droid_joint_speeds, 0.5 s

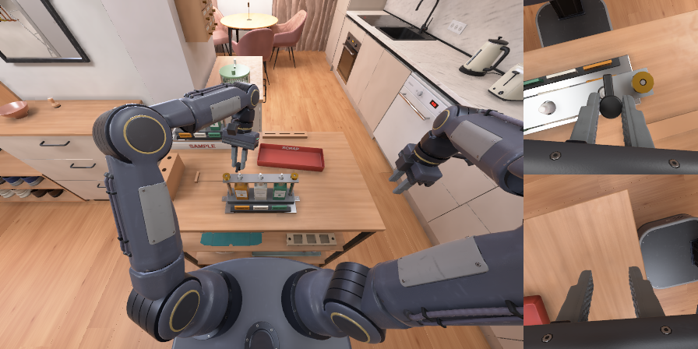R joints -51 6 -80 98 -13 72 75, 351 -419 232, 0 0 -100, -98 18 0, 36. L joints -19 43 9 70 -19 102 14, 446 80 217, -40 14 -91, 33 94 0, 22. Torso joints 577. Base. Head 0 53. Camera 47 -1 683, 61 0 -80, 0 -100 0

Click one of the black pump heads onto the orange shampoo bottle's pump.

[0.00, 0.00, 0.00, 0.00, 0.00, 0.00, 0.00, 0.67, 0.04, -0.08, 0.04, 0.12, 0.07, -0.07, 0.22, 0.91, 0.000, 0.000, 0.000, 0.000, 0.00, 0.00]
